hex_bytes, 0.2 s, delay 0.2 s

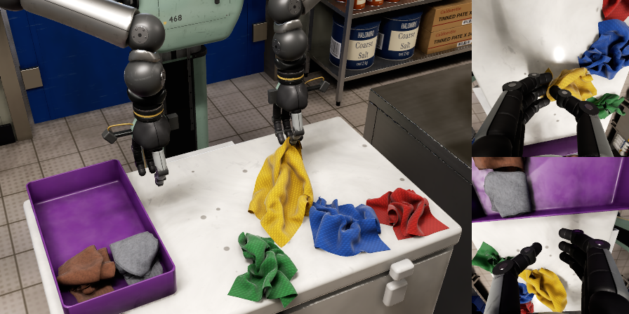R -172 779 978, 0 100 1, -43 -1 90, 27, tips 0 -23 145, 23 22 146, 0 21 146, -23 22 147. L 131 802 1137, 6 99 -12, 29 -14 -95, 0, tips 0 7 142, 23 -6 145, 0 -10 146, -23 -6 144. Base. Camera 1780, 0 60 80, 100 0 0

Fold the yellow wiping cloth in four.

800800800800800800C8780080080080080080080080080080080080087C7298147DB7E4825FFF800800800800800800800800800800800800800800800
